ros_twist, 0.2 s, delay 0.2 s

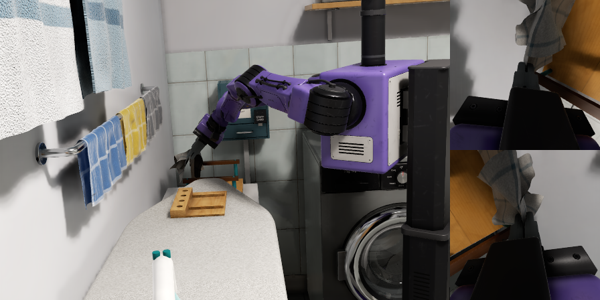R 771 -129 183, 51 44 -74, 63 39 67, 6. L 706 -23 184, 63 25 -74, -63 -40 -67, 2. Base. Camera -427 1341 612, 57 -79 -23, -82 -57 -7

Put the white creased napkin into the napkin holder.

right_twist: {linear: {x: 0.028, y: 0.022, z: -0.056}, angular: {x: 0.18, y: -0.25, z: 0.00}}
right_gripper: {position: 0.007}
left_twist: {linear: {x: 0.032, y: 0.022, z: -0.055}, angular: {x: 0.15, y: -0.26, z: 0.00}}
left_gripper: {position: 0.000}
cmd_vel: {linear: {x: 0.000, y: 0.000}, angular: {z: 0.00}}
